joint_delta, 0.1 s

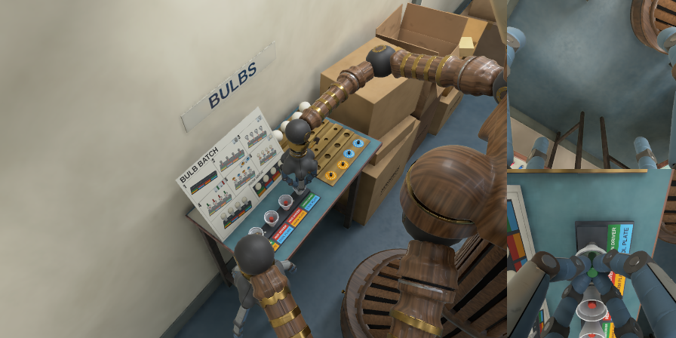R joints 17 73 -98 103 72 -86 -48, 558 88 88, 0 0 -100, -72 69 0, 10, tips 0 -14 178, 16 0 178, 0 15 179, -13 0 179. L joints -66 -66 102 139 82 -116 111, 318 538 261, 0 0 -100, 0 -100 0, 195, tips 0 110 179, 110 0 179, 0 -110 179, -110 0 179. Torso joints 356. Base. Camera 52 723 1219, 48 -40 -78, -74 -66 -11

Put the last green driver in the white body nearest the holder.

R500500500499499501499490t500506497i491500496m500491495r509500495 B500500500
